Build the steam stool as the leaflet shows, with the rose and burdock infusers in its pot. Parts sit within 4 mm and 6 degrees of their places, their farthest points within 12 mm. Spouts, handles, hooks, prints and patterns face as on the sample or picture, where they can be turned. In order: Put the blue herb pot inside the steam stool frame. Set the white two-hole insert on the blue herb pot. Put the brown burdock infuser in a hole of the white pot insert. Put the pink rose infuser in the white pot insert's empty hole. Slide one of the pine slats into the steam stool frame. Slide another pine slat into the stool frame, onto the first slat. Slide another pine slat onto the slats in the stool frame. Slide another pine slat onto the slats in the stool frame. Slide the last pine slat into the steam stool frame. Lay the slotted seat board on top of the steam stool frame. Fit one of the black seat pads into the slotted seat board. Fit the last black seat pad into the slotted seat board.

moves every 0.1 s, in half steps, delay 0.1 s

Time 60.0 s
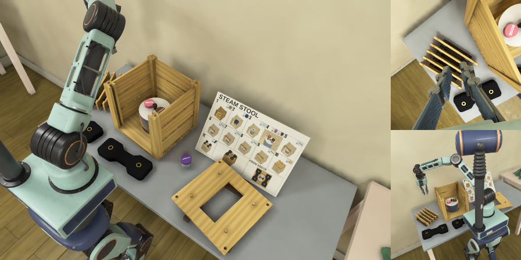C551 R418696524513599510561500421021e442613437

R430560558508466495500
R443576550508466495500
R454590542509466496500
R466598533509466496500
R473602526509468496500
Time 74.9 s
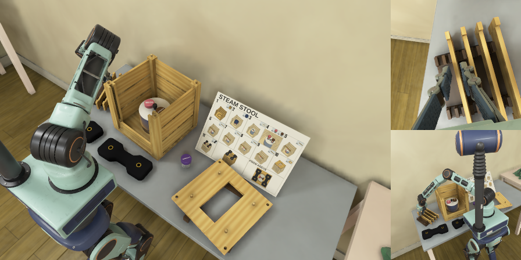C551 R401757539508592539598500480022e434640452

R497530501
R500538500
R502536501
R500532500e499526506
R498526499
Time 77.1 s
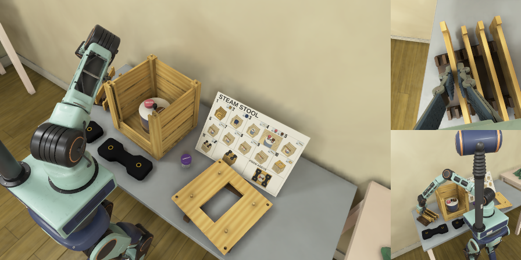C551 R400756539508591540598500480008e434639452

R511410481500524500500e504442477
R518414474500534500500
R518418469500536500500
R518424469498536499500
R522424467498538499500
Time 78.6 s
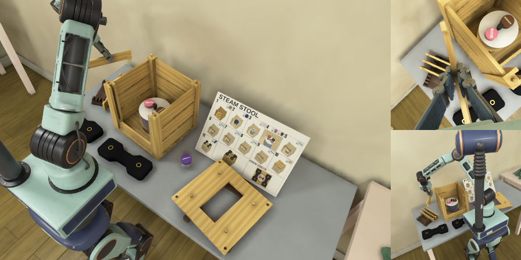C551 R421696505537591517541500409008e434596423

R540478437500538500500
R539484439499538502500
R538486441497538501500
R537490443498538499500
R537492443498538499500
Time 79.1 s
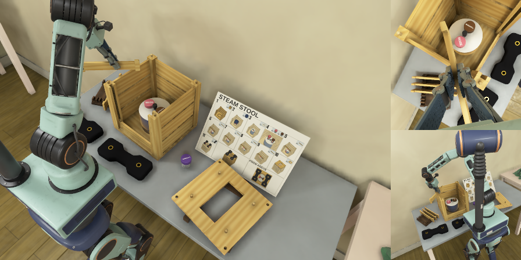C551 R432690488540592503507500400008e434588413

R537492443500538500500
R538494441499538502500
R537496443497536501500
R538498441498536499500
R539498439498538499500
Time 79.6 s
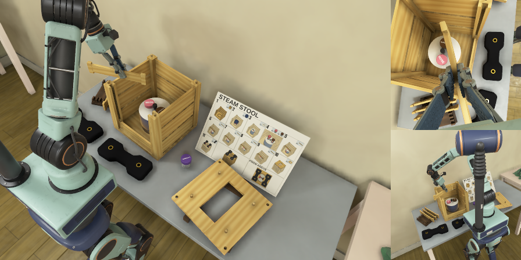C551 R442689472538592488472500404008e434584405

R538500436500538500500
R537504438500534500500
R534510443498530499500
R526518460498524499500
R516522477500516500500
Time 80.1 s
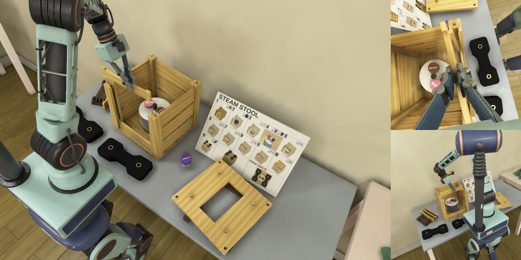C551 R452690455533591476442500419008e434580397

R507514488
hold
hold
hold
R501512503503500507500
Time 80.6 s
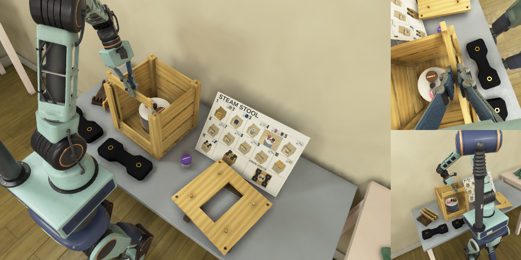C551 R454693452531591474436500423008e434580396

R501522503506500513500
R502526501506500510500
R501524498
R502520497
R505514496
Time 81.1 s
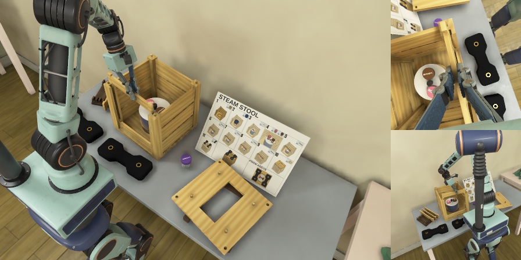C551 R454698452525594477436498423008e436581396

R504514498496500495500
R499516502493500491500
R496522502493500491500e513516529
R496528502
R499544502
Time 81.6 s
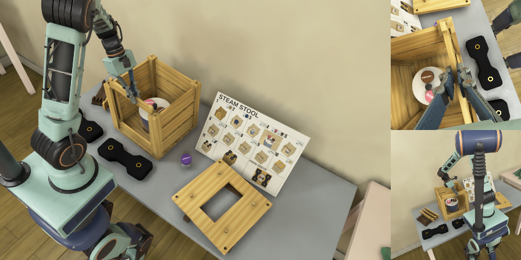C551 R454702452530592474436499423008e438583402

R499562502500500500500
R500582500
R500596500
R500604500
R499602502
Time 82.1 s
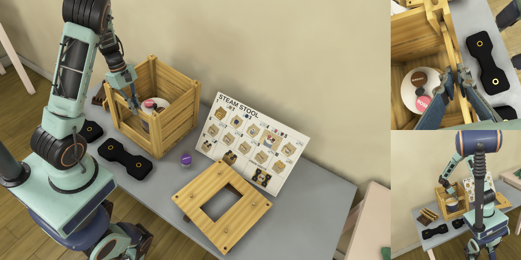C551 R454721452530591473436498423009e444591414

R500594500
R500586500
R500572500
R500558500
R500540500e508530521
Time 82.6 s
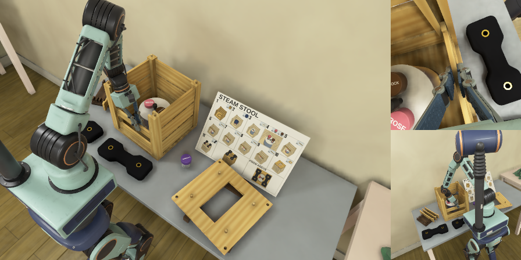C551 R454746452530591473436498423008e447606429

R500524500
R499510502
hold
R500502500
hold
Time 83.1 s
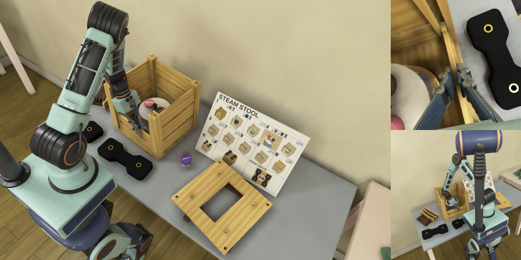C551 R454752452530591473436499423008e448610433

R500502500500500500513
hold
hold
hold
R500496500
R500480500
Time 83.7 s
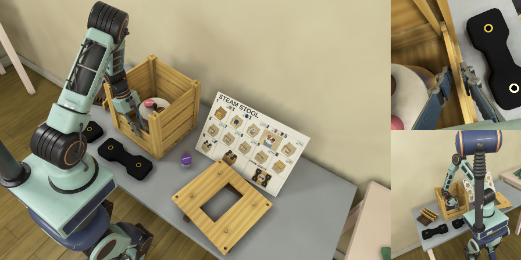C551 R454752452530591473436499423022e448610433

R500460500
R499438502
R497424505499496502500
R490416517502486504500
R482410534503476507500
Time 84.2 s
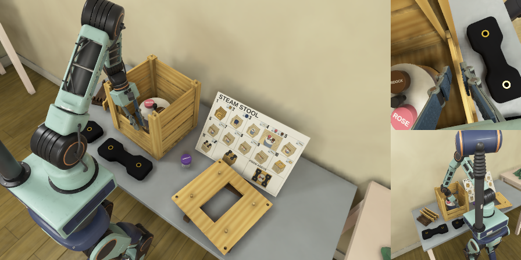C551 R453740452530592474437499422022e446602425

R476410544503470507500
R474416552503466507500
R471424557501464503500
R470430559498462499500
R469438560499464495500
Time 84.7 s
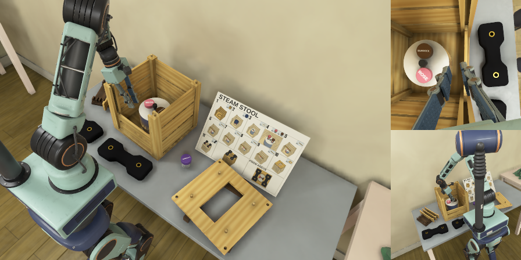C551 R447716464531594486462499408022e442590413

R469442560498464492500
R469452560498464487500e485504514
R470460559499466486500
R470470559500466488500
R470476559502464489500
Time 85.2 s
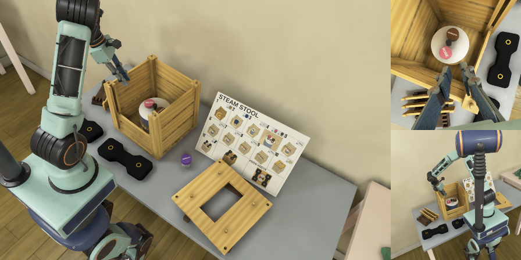C551 R439702481543590497495499400022e436590415

R470484559502464492500
R469492556500464496500
R470502554501462498500
R472510555502462501500
R472520555501462503500
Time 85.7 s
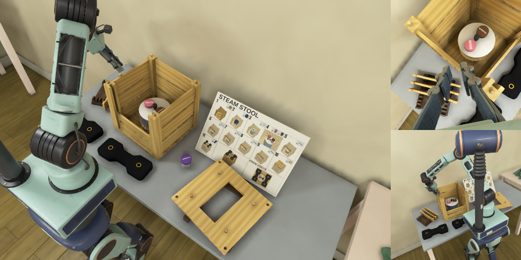C551 R431698497546588513529498404022e433593420

R472528555501462503500
R470536554500464504500
R471542553500464504500
R471552553498462503500
R471562553498462503500
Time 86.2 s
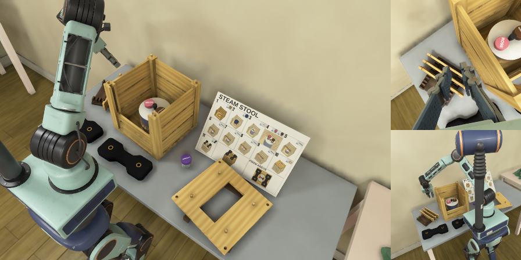C551 R424705510538589525557499418022e435600427

R473568554498464503500e519552542
R475576550498464503500
R477582547500464504500
R476586544500462504500
R477592542499462502500
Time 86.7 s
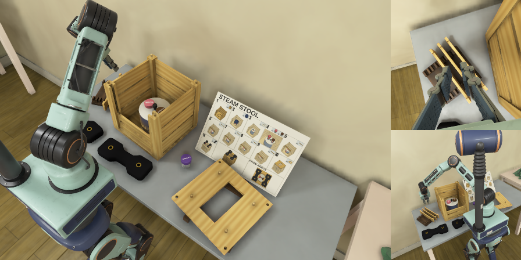C551 R416723524525591533582499442022e439614439

R479596539500462500500
R481594535502466501500
R485588529501472503500e511574528
R491570518502480501500
R497546510502488501500
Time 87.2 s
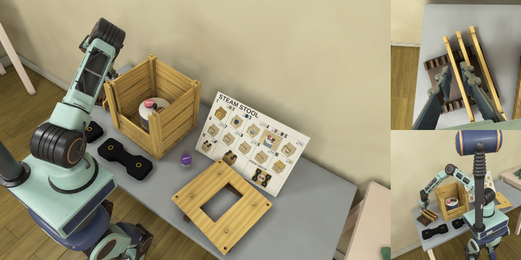C551 R410751536510592538597500475022e440634449

R498522503
hold
hold
hold
hold
R503514499
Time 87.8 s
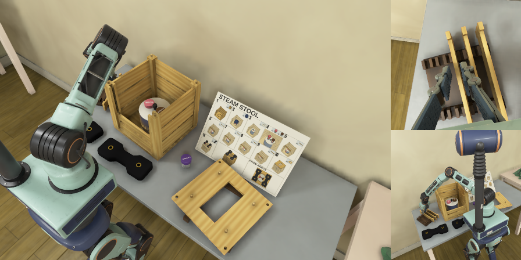C551 R409757537508592539598500480022e440639450

R503528499
R500538500
R498538499
R498534499
R500524500
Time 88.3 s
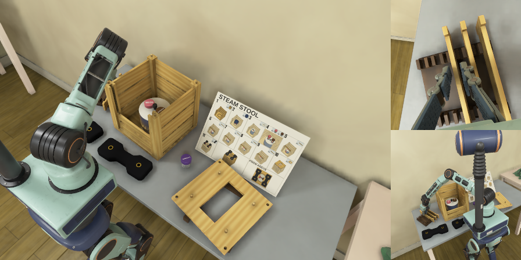C551 R409764537508592539598500480022e439644452

R502512501
hold
R500500500
R498500499500502500478
hold
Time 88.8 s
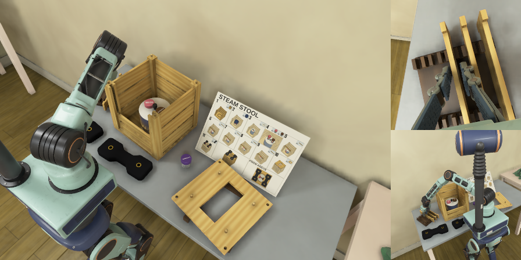C551 R409767537508592539598500480022e438646453

R500500500500500500500
hold
hold
hold
hold
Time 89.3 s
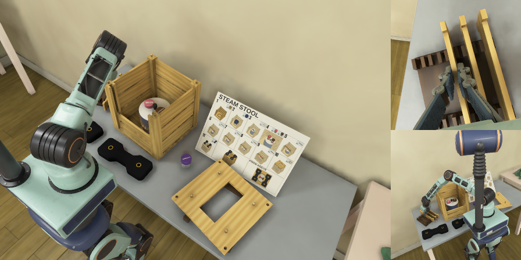C551 R409767537508592539598500480008e438646453

hold
R500480500
R500458500
R500436500e515462486
R501428498e516458484
R502418497500506500500e511450481
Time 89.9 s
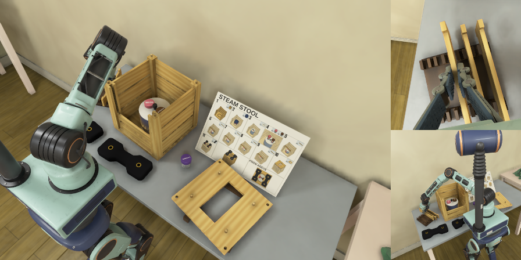C551 R409759537508591540598500480008e440640451

R503412490500514500500
R508410484498524499500
R511412478498532499500
R513418475500536500500
R514420473500538500500
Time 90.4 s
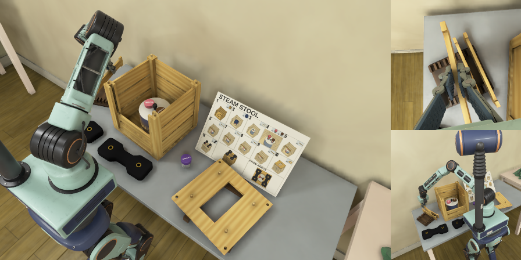C551 R411734533516591537592500460008e440624445

R516422470497538501500
R517422468497538501500
R522420464498538499500e495456469
R523424458500538500500
R526430453500538500500
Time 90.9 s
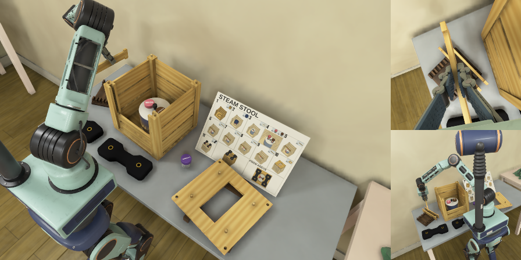C551 R416712524528591529572500431008e437610437

R528438449498538499500
R530446446498538499500
R532456442498538499500
R534464439498538499500
R534470439498538499500
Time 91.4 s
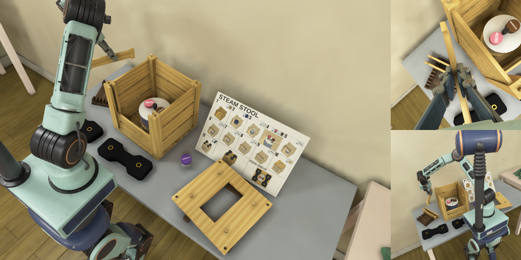C551 R424697509536591518544500410008e436598426

R534474439500538500500
R532478438499538502500
R534482439497538501500
R534486439498536499500
R532488438498536499500e506484471
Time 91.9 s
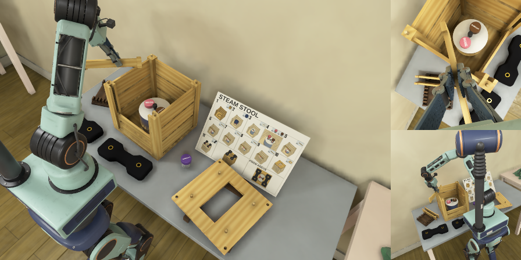C551 R433690492540592504510500400008e435590416

R532488438498538499500
R534492439497538501500
R533496436499538502500
R533496436500538500500
R533496436498536499500
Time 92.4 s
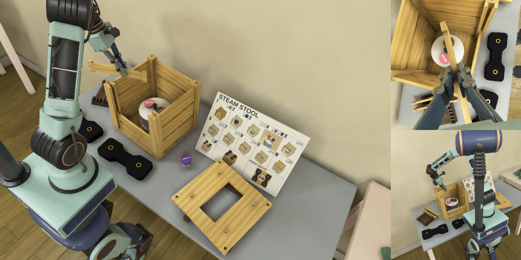C551 R442688475539592490475500403008e436585407

R534500434498536499500
R534502434500536500500
R535506437499536502500
R531512444497532501500
R523520458498524499500
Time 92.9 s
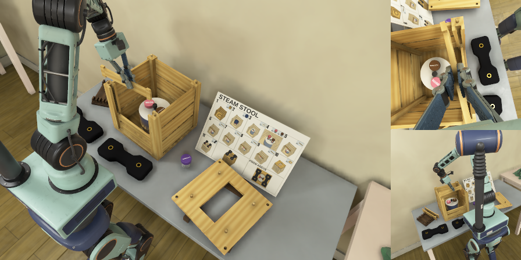C551 R451689457533592477444500417008e435581397

R514522473500514500500
R507514488500506500500
R502506497
hold
hold
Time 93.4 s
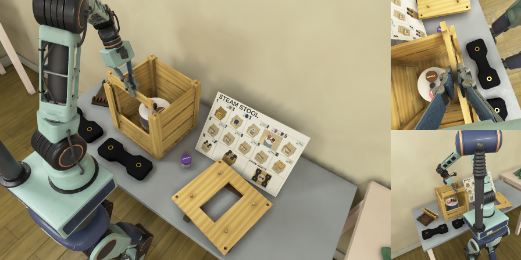C551 R454693452531591474436499423008e436581396

R500510500503500507500
R500520500507500511500
R500524500507500509500
R500522500
R504520498
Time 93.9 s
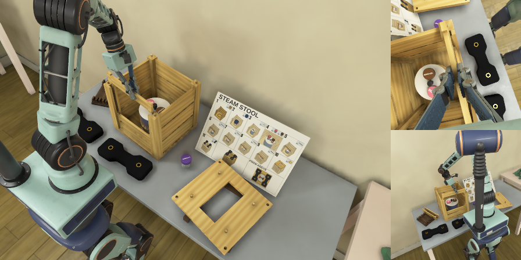C551 R454697452526594477436499423008e436581395

R505516496
R504514498498500496500
R499514502493500491500
R496522502493500491500
R496530502496500495500
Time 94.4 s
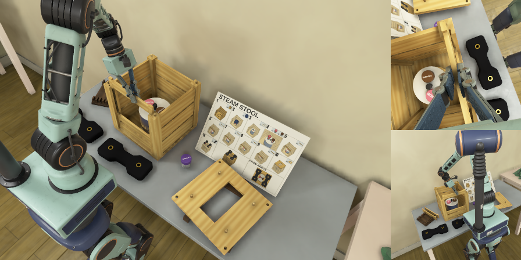C551 R454701452530592474436499423008e438582399

R499542502
R499558502
R500578500
R500590500e528540554
R500590500
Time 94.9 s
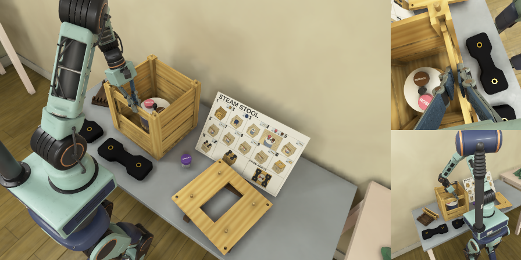C551 R454717452531591473436499423008e442589410

R500582500
R497568501
R499554502
R500536500
R501524498
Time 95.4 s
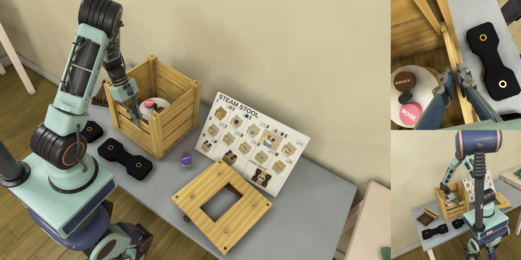C551 R454737452531591473436498423008e447599423

R500510500
hold
hold
R500502500500500500513
hold
hold
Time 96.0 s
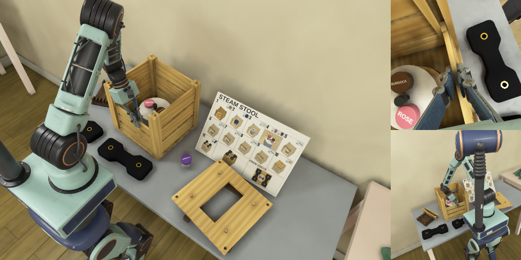C551 R454739452531591473436499423009e447601425

hold
R500496500
R500478500
R500460500
R498444499
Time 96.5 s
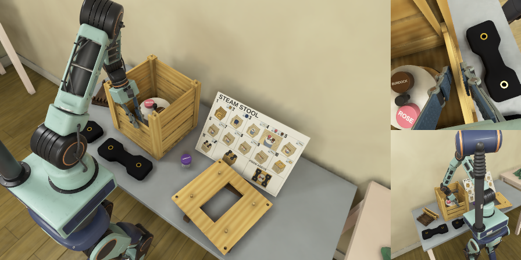C551 R454737452531591473436499423022e447600423

R494438499500498500500
R483452497500490500500
R473472495499482502500
R461490495499476502500
R452502495502470501500
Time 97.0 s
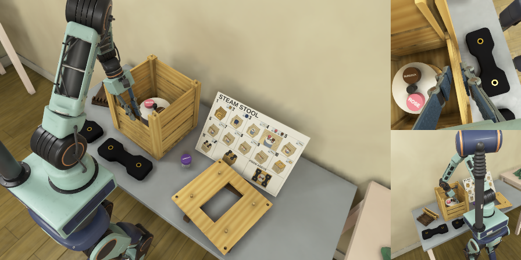C551 R450724451532592476442499418022e443592415

R445510498502464501500
R441514502501462503500
R442516507500464504500e487504511
R443518510501464505500e489508514
R442518515501464505500
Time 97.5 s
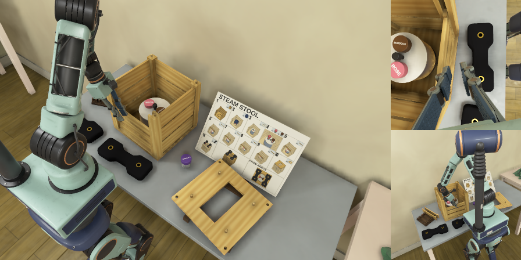C551 R437726451536592487468499405022e436590415

R441520521501464505500
R442520531501464505500
R442520538500464504500
R443520541500464504500
R445522546501464503500
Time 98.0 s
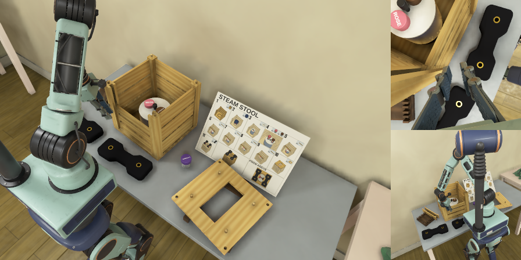C551 R420732458534594501505499400022e432594422

R446522552502462501500
R447524557500462500500
R452524560501462498500
R459526564504464498500
R469526568504464498500e492538533
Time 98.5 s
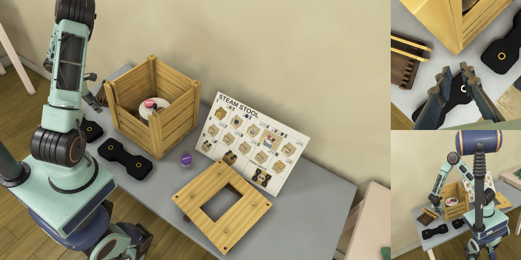C551 R407737471532594511536498407022e427603432

R479524571504462498500
R492524572504464498500
R503522574504464498500
R513522575505462499500
R522520576505462499500
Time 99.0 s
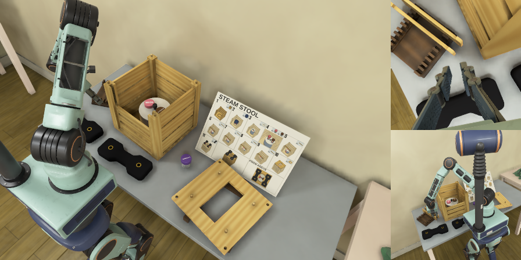C551 R401745492528593524568499427022e426613440

R528518575503464499500
R531514577503464499500
R537514575503462499500
R538516574502462501500e548534510
R539520572502464501500e550540509
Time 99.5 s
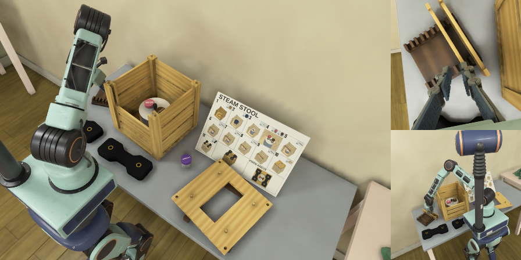C551 R408750512518592535589499455022e433620444

R537522564503468502500e543540509
R523524547503476502500e530536508
R516524528502486501500e518530509
R506516513
hold
